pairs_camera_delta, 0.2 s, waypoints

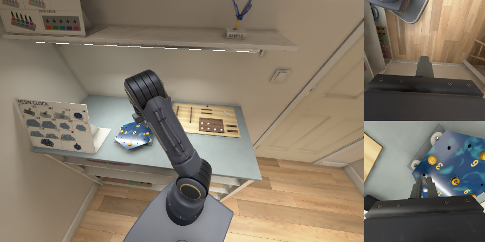R -232 29 796, 0 66 75, -77 48 -42, 13. L -386 487 149, -1 66 75, -13 75 -65, 0. Base. Head -54 49. Camera 686, 0 -66 -75

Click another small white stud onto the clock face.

R: position x=+2 y=+5 z=+3 rotation rx=+0.5 ry=+0.0 rz=+0.0 grip=-13 | L: position x=+0 y=+0 z=+0 rotation rx=+0.0 ry=+0.0 rz=+0.0 | base forward=+0 left=+0 turn_left=+0.0 | head pan=+0.1 tilt=+0.0
